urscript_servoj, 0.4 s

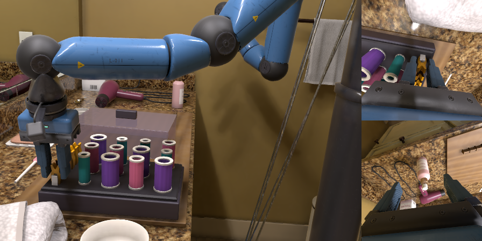R joints 49 -3 133 17 -111 -34, 355 -440 196, 39 -4 -92, 10 99 0, 94. L joints 24 42 49 9 -94 -114, 616 416 90, 0 -17 -99, 100 0 0, 26. Torso joints 795. Base. Camera 356 1045 399, 4 -96 -29, -100 -6 6
servoj([0.8526, -0.0526, 2.3168, 0.2905, -1.9459, -0.6010]) # right
rq_move(0) # right
servoj([0.4172, 0.7289, 0.8487, 0.1536, -1.6485, -1.9860]) # left
rq_move(185) # left
set_torso([0.795])
set_base([0.000, 0.000, 0.0000])

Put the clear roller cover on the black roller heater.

servoj([0.4171, 0.7227, 0.9098, 0.1548, -1.7018, -1.9730]) # left
rq_move(165) # left
